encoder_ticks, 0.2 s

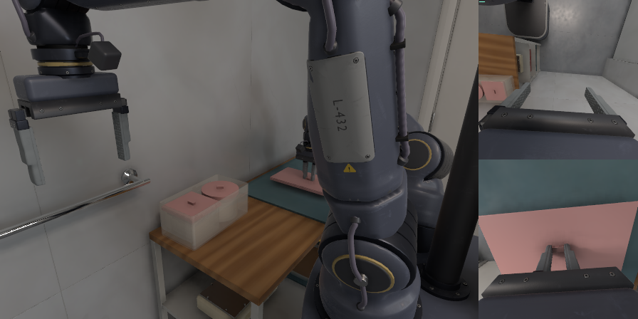R joints 10 51 -42 79 21 47 40, 468 -495 52, 0 0 -100, 100 0 0, 23. L joints 11 7 -2 80 -19 88 -14, 406 397 387, 0 0 -100, 0 100 0, 110. Torso joints 576. Base. Camera -13 568 534, 59 -73 -34, -78 -63 0
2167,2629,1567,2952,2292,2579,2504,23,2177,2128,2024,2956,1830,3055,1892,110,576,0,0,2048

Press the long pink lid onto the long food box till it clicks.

2108,2575,1548,2965,2252,2627,2502,0,2177,2127,2023,2956,1830,3054,1892,110,576,0,0,2048
